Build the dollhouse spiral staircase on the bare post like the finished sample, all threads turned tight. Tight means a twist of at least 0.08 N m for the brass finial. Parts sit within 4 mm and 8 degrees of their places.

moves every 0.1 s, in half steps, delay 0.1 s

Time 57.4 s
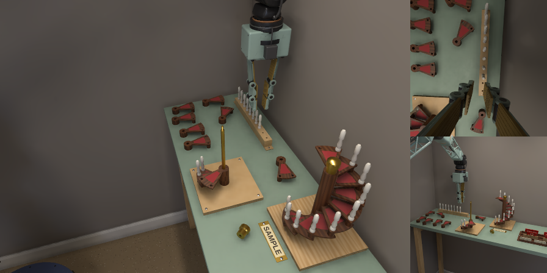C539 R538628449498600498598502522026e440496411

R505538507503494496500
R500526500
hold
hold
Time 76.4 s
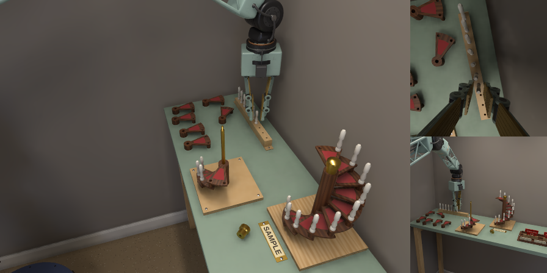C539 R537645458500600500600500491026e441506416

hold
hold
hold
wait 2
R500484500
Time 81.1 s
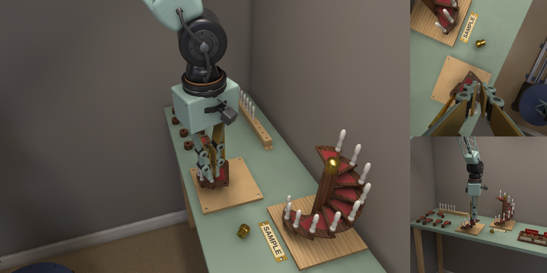C539 R495631376500600500414500449008e425452369

hold
hold
hold
hold
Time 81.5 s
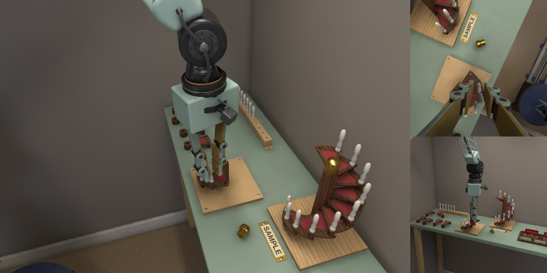C539 R495630376500600500414500449026e425452369

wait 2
R500484500
R500464500
R495446503500498500500
R490442508502496500518
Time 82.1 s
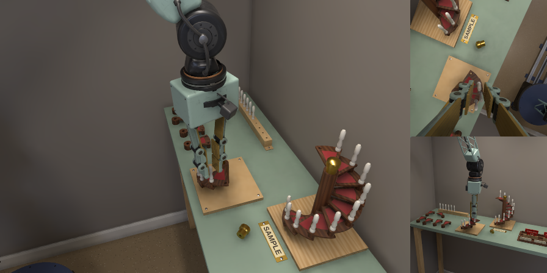C539 R495624377500600500414500449026e422447368

R475460523502488500500
R459486541504476503500
R452514574505464505500
R453528599505456505500
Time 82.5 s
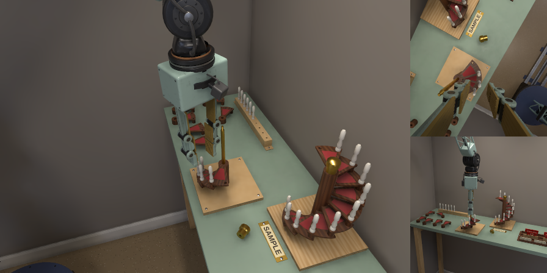C539 R489619383500600502421501439044e417442370

R460536616505452507500
R463540623504452509500
R469544622506454509500
R471544623507454507500
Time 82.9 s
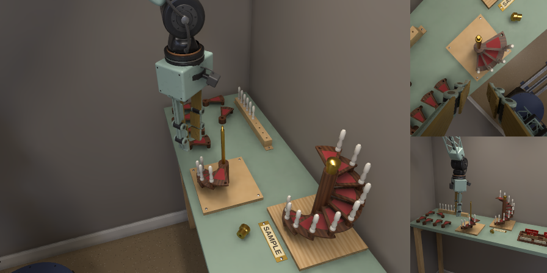C539 R480628410493600503450499414044e418448389

R472546619507454507500
R473552613505456507500
R477556591505466507500
R485556564505478505500
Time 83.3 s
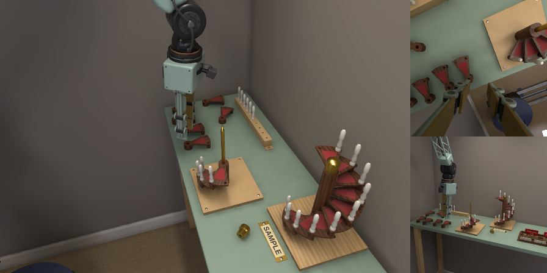C539 R475637431488599501476498403044e420456402

R494550531504488503500
R498540510
R500524500504500499500
hold
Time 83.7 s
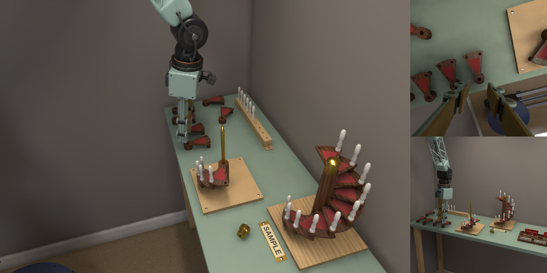C539 R473647437486599501484498401044e424465410

hold
hold
R500512498
R500522498
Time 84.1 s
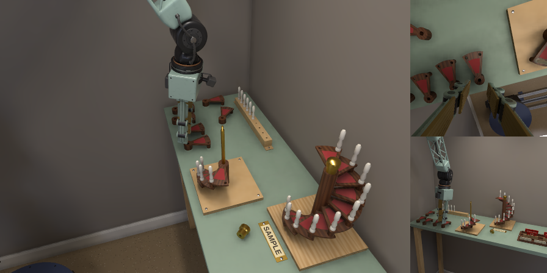C539 R473647437486599502484500401044e424466409

R500536500
R502542500
R500540500
R500530500
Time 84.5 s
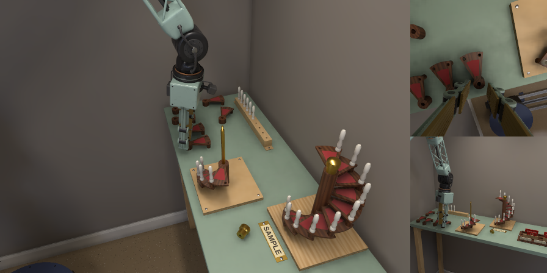C539 R474655437486599502484500401044e427470410

R500512500
R500504500
hold
R500500500500500500460
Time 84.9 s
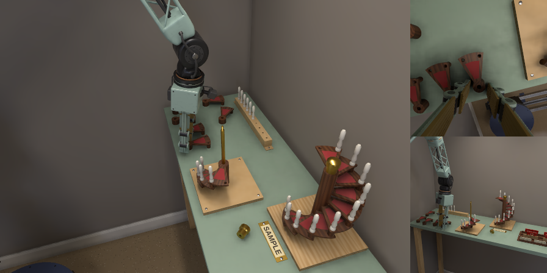C539 R473657437486599502484500401044e429473411

R500500500500500500460
R500500500500500500460
R500500500500500500460
R500500500500500500469
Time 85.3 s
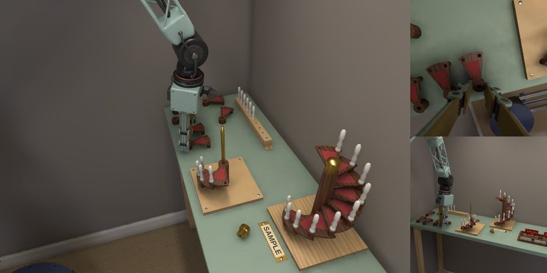C539 R473657437486599502484500401027e429473411

hold
hold
hold
R500482500
R502462498500502500500
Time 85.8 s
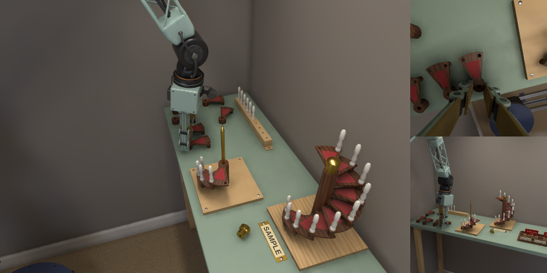C539 R473657437486599502484500401027e428473411

R506428491500512498500
R512406482500524498500
R521388468498542500500
R532384455498560500500
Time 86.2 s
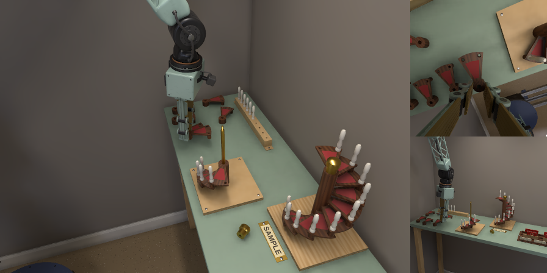C539 R475641434489599504471501404027e423463407

R538384446498570500500
R538382443498572498500
R541386441496574497500
R541390439496576499500
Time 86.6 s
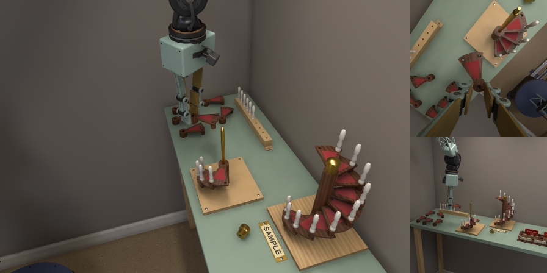C539 R484613422495600508424502435027e412442391

R549404430496576499500
R557420422500574502500
R566446416504572503500
R569468412505568503500
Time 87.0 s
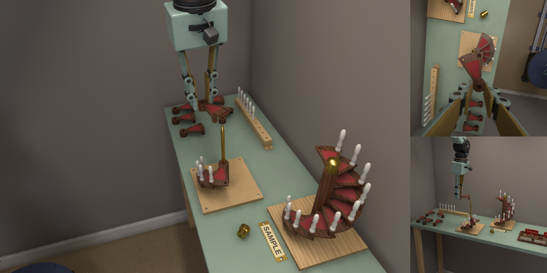C539 R495596406499599511401500484027e408435378

R558492426504556501500
R542510445502540498500
R522526472501522496500
R508534489
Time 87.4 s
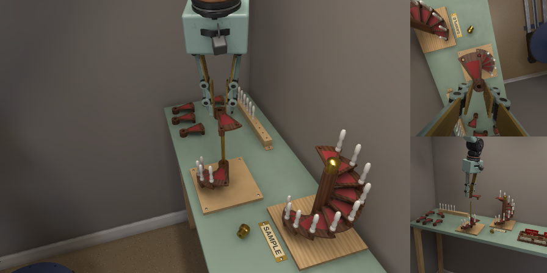C539 R504597394501599514401499515027e413438370

R502524498
R500510500498500500500
hold
hold
